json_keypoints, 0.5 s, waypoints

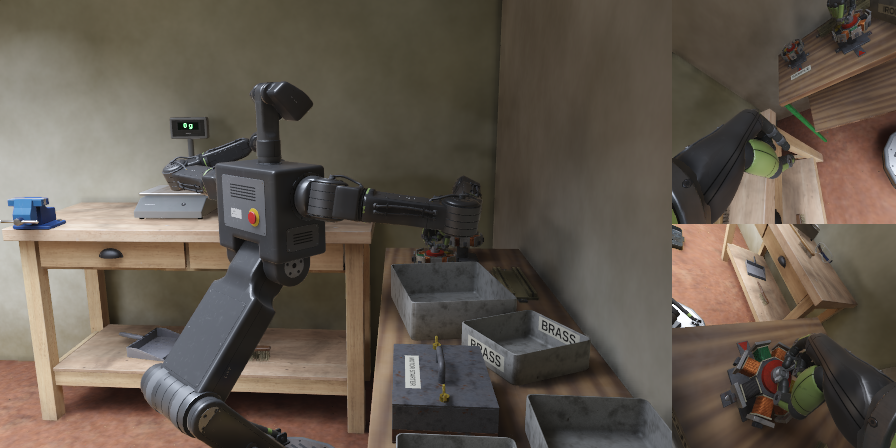R 482 -205 101, 0 0 -100, 14 99 0, 6, tips 16 32 106, 20 61 108, 6 44 71, -10 40 63, -21 39 57. L 335 310 221, 0 -1 -100, -87 50 -1, 0, tips 15 -36 124, 16 -58 125, 6 -43 75, -10 -40 66, -21 -39 59. Base. Camera -909 -1302 562, 65 73 -21, 74 -67 -2
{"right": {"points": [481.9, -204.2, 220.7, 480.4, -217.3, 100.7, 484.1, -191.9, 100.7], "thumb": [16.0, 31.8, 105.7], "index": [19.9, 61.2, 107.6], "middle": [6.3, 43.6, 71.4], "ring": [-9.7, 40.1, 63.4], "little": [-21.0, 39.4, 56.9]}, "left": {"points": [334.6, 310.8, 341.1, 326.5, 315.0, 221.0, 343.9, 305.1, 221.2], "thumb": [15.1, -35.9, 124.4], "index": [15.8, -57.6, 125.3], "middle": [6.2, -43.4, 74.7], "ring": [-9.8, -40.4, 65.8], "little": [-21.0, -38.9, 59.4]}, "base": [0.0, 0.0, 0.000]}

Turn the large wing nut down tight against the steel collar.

{"right": {"points": [479.3, -207.4, 219.3, 472.2, -213.0, 99.3, 488.0, -200.7, 99.4], "thumb": [19.4, 49.4, 96.6], "index": [21.9, 42.2, 96.6], "middle": [6.3, 43.7, 66.3], "ring": [-9.6, 40.1, 59.4], "little": [-21.0, 40.5, 53.5]}, "left": {"points": [333.7, 310.7, 341.6, 325.6, 315.0, 221.5, 343.0, 305.1, 221.6], "thumb": [14.9, -35.9, 124.4], "index": [15.5, -58.5, 126.0], "middle": [5.7, -43.9, 74.4], "ring": [-9.9, -40.1, 66.4], "little": [-21.2, -39.1, 59.1]}, "base": [-0.2, 0.0, 0.000]}
